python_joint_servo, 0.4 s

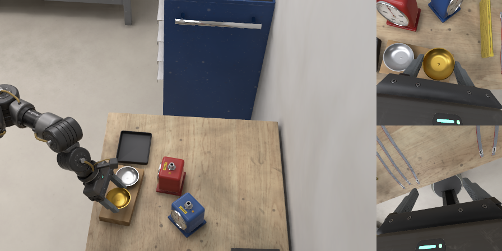R joints 132 -13 -131 101 -33 32 -155, 456 33 169, 0 0 -100, 0 -100 0, 110. L joints -34 76 36 128 -66 -24 111, 416 518 80, 57 0 -82, 0 -100 0, 73. Torso joints 737. Camera 727 -286 1508, -9 62 -78, 98 19 4
right.servo_j([2.310, -0.225, -2.292, 1.758, -0.569, 0.563, -2.707])
right.gripper.move(0.110)
left.servo_j([-0.594, 1.321, 0.637, 2.232, -1.148, -0.417, 1.940])
left.gripper.move(0.073)
torso.move(0.737)

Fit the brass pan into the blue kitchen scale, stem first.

left.servo_j([-0.588, 1.334, 0.679, 2.244, -1.197, -0.391, 1.977])
left.gripper.move(0.064)
